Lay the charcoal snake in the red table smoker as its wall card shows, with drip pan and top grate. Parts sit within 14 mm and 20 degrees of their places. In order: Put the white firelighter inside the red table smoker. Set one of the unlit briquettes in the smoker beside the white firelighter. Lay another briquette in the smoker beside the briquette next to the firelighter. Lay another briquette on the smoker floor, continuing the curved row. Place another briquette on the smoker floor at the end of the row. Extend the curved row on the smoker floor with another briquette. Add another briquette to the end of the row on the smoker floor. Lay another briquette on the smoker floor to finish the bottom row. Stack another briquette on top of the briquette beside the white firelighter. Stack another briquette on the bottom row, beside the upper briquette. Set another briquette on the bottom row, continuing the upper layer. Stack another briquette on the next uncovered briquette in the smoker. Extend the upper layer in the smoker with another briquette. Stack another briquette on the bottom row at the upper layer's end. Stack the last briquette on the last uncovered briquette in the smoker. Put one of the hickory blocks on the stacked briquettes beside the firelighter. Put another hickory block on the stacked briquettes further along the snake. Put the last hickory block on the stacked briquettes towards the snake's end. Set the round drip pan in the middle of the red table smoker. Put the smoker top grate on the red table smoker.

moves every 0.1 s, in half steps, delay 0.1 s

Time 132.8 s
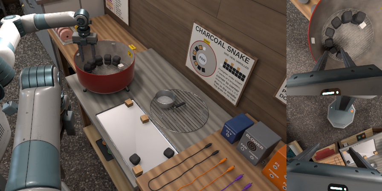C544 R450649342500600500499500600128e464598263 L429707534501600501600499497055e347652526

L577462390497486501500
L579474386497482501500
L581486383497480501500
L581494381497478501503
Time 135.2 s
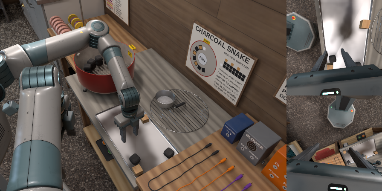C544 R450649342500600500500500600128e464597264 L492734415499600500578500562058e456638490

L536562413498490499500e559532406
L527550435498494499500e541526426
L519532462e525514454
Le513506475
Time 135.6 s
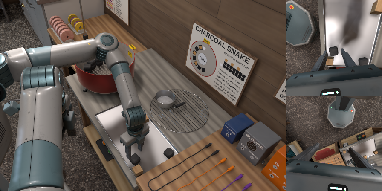C544 R450649342500600500500500600128e464596264 L498744401500600500574500567058e467646474

hold
hold
hold
hold
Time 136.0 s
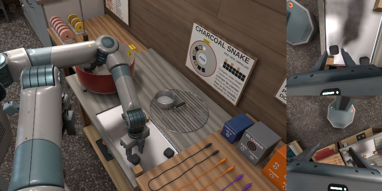C544 R450649342500600500499500600128e464597264 L498745400500600500574500567058e466647474

hold
hold
L504504502
L504504500
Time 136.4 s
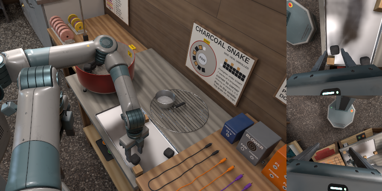C544 R449649342500600500499500600128e464597264 L498745400500600500574500567058e466647473

hold
hold
hold
hold
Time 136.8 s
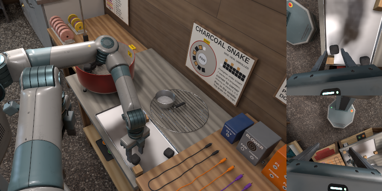C544 R450649342500600500500500600128e464597264 L499745400500600500574500567058e467647473

hold
L498522504
L498540505
L498546505
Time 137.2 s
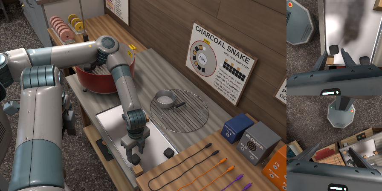C544 R450649342500600500500500600128e464597264 L498746400500600500574500567058e467647473

L503538503
L504526502
hold
hold
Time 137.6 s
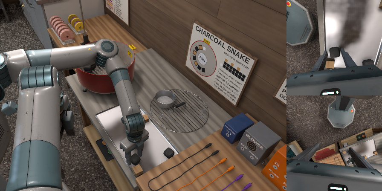C544 R449649342500600500499500600128e464597264 L498752400500600500574500567058e466651472

hold
L503504503500500500477
hold
hold
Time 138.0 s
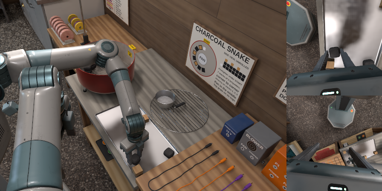C544 R450649342500600500499500600128e464597264 L498752400500600500574500567044e466652472

hold
L502500501
L501486503
L500464504e504464500
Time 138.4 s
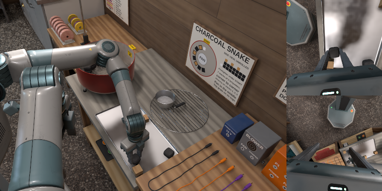C544 R450649342500600500500500600128e464597264 L498751401500600500574500567043e466651473

L495430515e498440514
L488404527499500502500
L479390548
L470390568
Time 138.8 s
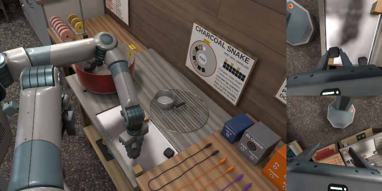C544 R450649342500600500500500600128e464597264 L496737404501600500574500567043e464642479

L463398582501504503500
L456408594
L450418603501506503500e426438583
L449426609499508502500
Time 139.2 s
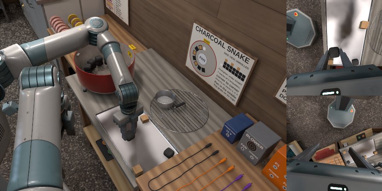C544 R450649342500600500499500600128e464597264 L489721418501600500575500566043e452633493

L448434613499508502500
L445442618501508503500
L445450620501508503500
L444454622501508503500
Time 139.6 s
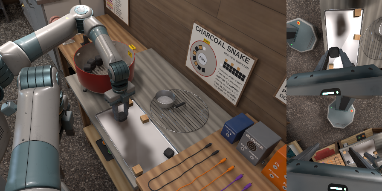C544 R449649342500600500499500600128e463597264 L479709437501600500578500562043e434628509

L444458622501508503500e381488572
L441460623499508502500e375496565
L441462623502508501500e370502561
L439466624502508501500e370514552
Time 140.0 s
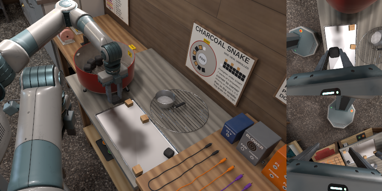C544 R450649342500600500499500600128e464597264 L470702457500600499581500558043e413629521

L439468624502508501500e369522545
L439472624501508503500
L438476626501508503500
L437480627501508503500
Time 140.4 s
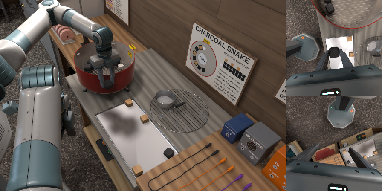C544 R450649342500600500499500600128e464597263 L459696477500600499584500554043e392634528

L435486627502508501500
L432492628502508501500
L431502627502508501500
L428512623500508500500e382554494
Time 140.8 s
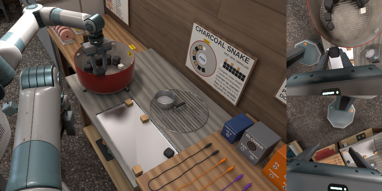C544 R450649342500600500499500600128e464597263 L448694498500600500587500550043e372641529

L426530618499508502500e387556489
L427548610502508501500e389558484
L428568599501506503500
L432584590502504501500
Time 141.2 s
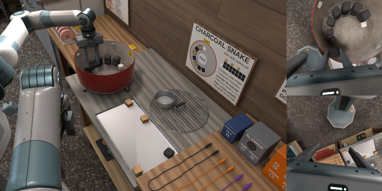C544 R450649342500600500499500600128e464597263 L437698514500600499589500547043e359647528

L437598577
L447606564e419536475
L461602548
L476594533
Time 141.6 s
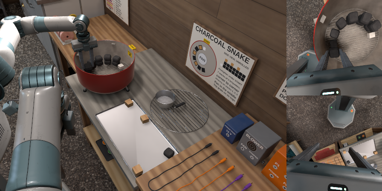C544 R450649342500600500499500600128e464597263 L426714527500600499589501545043e346652525

L489576519
L495560511
L500536504
L501520503
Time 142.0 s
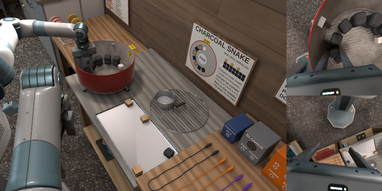C544 R450649342500600500499500600128e464598263 L424726530500600500589500545043e343654524

hold
hold
hold
hold
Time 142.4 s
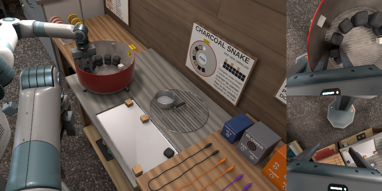C544 R450649342500600500499500600128e464597263 L424727530500600500589500545043e343654524

hold
hold
L501504503
hold
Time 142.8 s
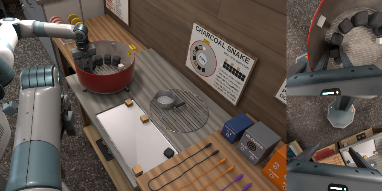C544 R450649342500600500499500600128e464597263 L424727530500600500589500545043e343654524

hold
L503504503500500500511
Le482512492
hold
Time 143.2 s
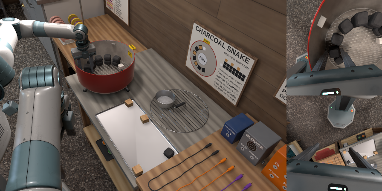C544 R450649342500600500499500600128e464597263 L424726530500600500589500545054e343654524

hold
L502494501
L504474500
L511446494
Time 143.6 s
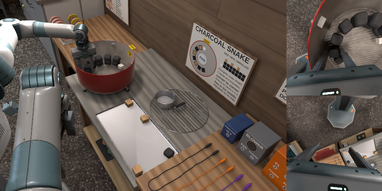C544 R450649342500600500499500600128e464597263 L424725530500600500589500545054e342655524

L523416484e502496501
L543400467e523490508
L564400450e548482515
L582416434499498502500e570468520
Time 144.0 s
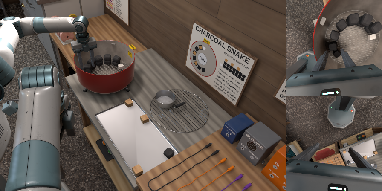C544 R450649342500600500499500600128e464597263 L428712526500600500589499546054e345653525

L597436420e587462521
L604456413499494502500
L610472409497494501500
L612486405498492499500
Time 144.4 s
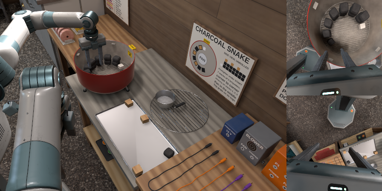C544 R450649342500600500499500600128e464598263 L443700513500600501588500547054e361646529

L612496405498492499500
L611506403498490499503
L611512403498490499500e625450483
L610520400498490499500e626450477
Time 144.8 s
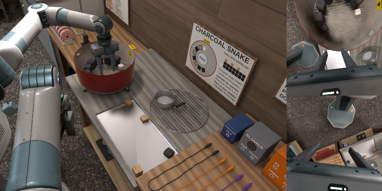C544 R450649342500600500499500600128e464597263 L463699495499600500585500552057e388636528

L608526399498492499500
L606532400498492499500
L604538399498492499500
L602544399499490497500
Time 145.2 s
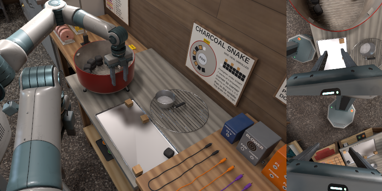C544 R450649342500600500499500600128e464597263 L478703480499600500583501556057e405630524

L600548398499490497500
L597554399499490497500e622488432
L595556400498492499500
L593560399500492500500
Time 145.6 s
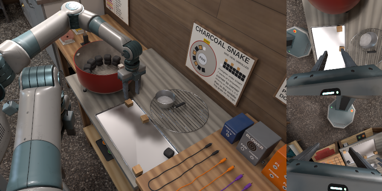C544 R450649342500600500499500600128e464597263 L496711461499600500579501561057e431629511

L590564400501492498500
L590568400501490498500
L590570402499490497500
L588572401499490497500e591526403
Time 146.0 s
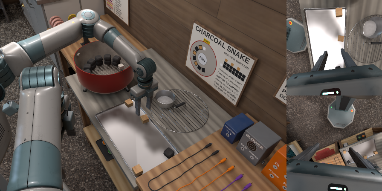C544 R450649342500600500500500600128e464597264 L511722444499600500576501565057e449633496

L588572401499492497500e588528395
L588572401499492497500e584530389
L588572401499492497500e579538382
L587572403501492498500e570538376
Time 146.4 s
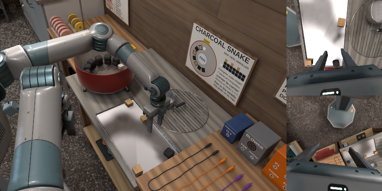C544 R450649342500600500500500600128e464597264 L525733427499600500573501569057e464640479

L584570404501492498500
L575562415
L560552433
L544538456
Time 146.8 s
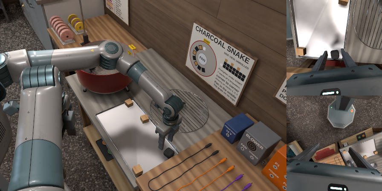C544 R450649342500600500500500600128e464596264 L536742413499600500570501571057e472647463

hold
hold
L506504501
hold
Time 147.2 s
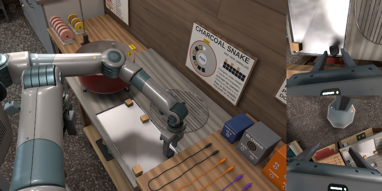C544 R450649343500600500500500600128e464596264 L540745409500600500570500571057e475651454

hold
hold
hold
L504506502
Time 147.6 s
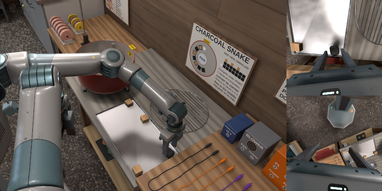C544 R450649342500600500499500600128e464596264 L539745409500600500570500571057e474651454

L503506499
hold
hold
hold
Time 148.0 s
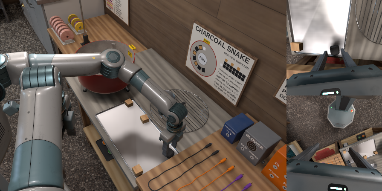C544 R450649342500600500500500600128e464597264 L539745409500600500570500571057e474651454

hold
L505522504
L507538505
L507544505
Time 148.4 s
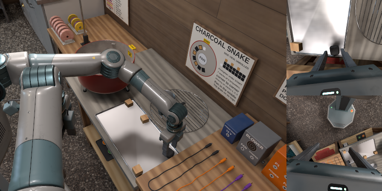C544 R450649342500600500499500600128e464596264 L540747409500600500570500571057e474653454

L505538504
hold
L504516502
hold
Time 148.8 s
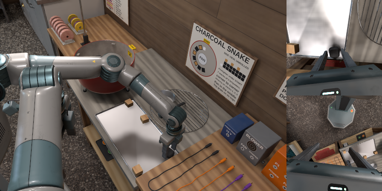C544 R450649342500600500499500600128e464596264 L540752409500600500570500571057e474656452

hold
L504504502
L504504502498500499477
hold
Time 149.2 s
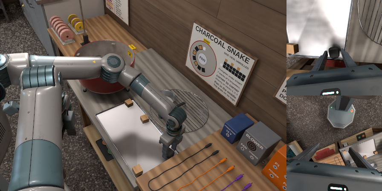C544 R450649342500600500500500600128e464596264 L540752409500600500570500571057e474656452

hold
hold
hold
hold
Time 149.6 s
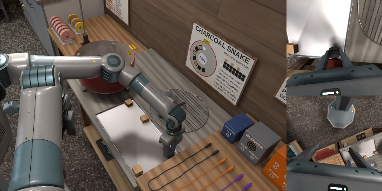C544 R450649342500600500499500600128e464596264 L540752410501600500570500571044e474656453

L501494503
L501474503e507462505
L496444509
L487412520
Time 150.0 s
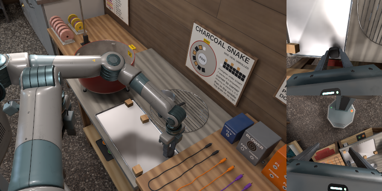C544 R450649342500600500500500600128e464597264 L540750410501600500570500571043e474655454

L471392535
L455386552499498502500
L440392565e460412594
L428402578e448416602
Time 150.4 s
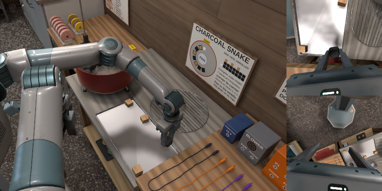C544 R450649343500600500499500600128e464597264 L533730417501600500570499572043e469640469

L420416587500496504500e436424605
L413428593e426438607
L408440599500494504500e418446606
L407448601499494502500e410452604
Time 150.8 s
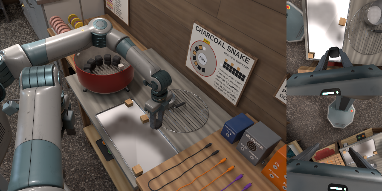C544 R450649342500600500499500600128e464597264 L519716431501600500568500573043e457630487

L404454604499494502500
L404460604499494502500
L403466606
L403468606500494504500
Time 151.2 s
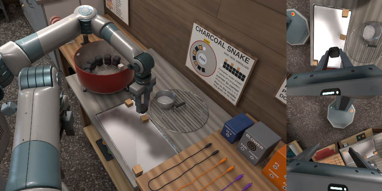C544 R449649342500600500499500600128e464597264 L504709446501600500566499576043e444627500

L403470606
L403470606501494503500
L401470605499494502500
L400470607499494502500e362506565
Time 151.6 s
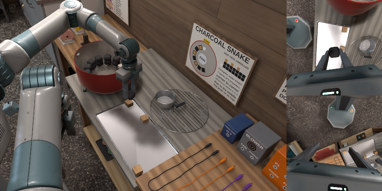C544 R450649342500600500499500600128e464597264 L486703465501600500563500578043e420627517

L398470606499494502500
L400472607501494503500
L399476604501494503500
L400478607
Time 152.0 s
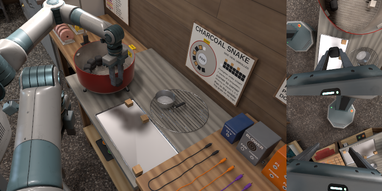C544 R450649342500600500499500600128e464597263 L472698480501600499561500579043e403630525

L400480607501494503500
L399482608
L399492608501494503500
L400508607499494502500e367568498
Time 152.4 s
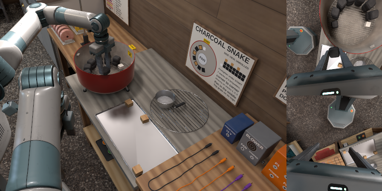C544 R450649342500600500499500600128e464597263 L452694499500600500558500581043e375639529

L405536600
L417570588
L433600571501498503500
L453622551e420540484
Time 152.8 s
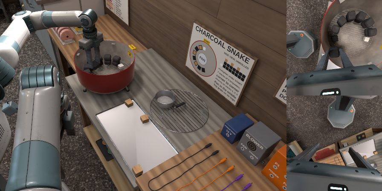C544 R450649342500600500499500600128e464597263 L438702514500600499556501583043e358649528

L471624535e438532486
L485616520e455526489
L492596512501500498500
L498574505
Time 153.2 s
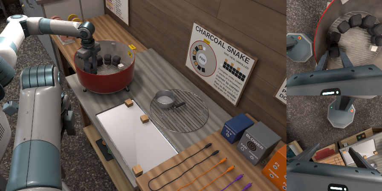C544 R450649342500600500499500600128e464597263 L434719518499600500556501583043e353651527

L501550503
L501530503
hold
hold
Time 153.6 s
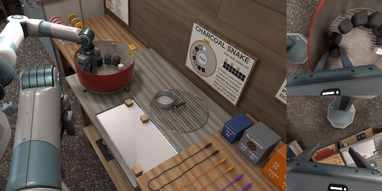C544 R450649342500600500499500600128e464597263 L433727519500600500556500583043e352652527

hold
hold
hold
L503504503
